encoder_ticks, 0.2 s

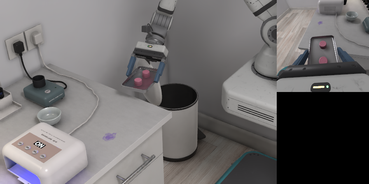R joints -17 34 126 79 53 25, 423 292 822, -17 77 -62, 98 22 0, 99. Torso joints 415. Camera -484 1364 1656, 55 -64 -54, -78 -63 -6
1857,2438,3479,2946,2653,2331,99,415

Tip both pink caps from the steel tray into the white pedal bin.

1939,2458,3448,2843,2687,2329,89,415
